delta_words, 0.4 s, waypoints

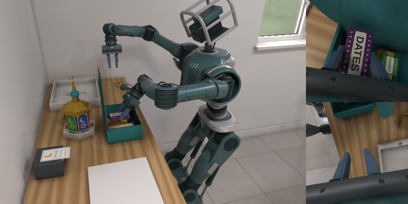R -231 483 1410, 5 98 -18, -96 0 -28, 30. L -165 631 1096, -61 76 -23, -34 1 94, 53. Base. Camera 754, 0 45 89, 100 0 0

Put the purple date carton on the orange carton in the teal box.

R down 1 L left 9 down 1 away 22 cw 3 tipleft 1 close 5
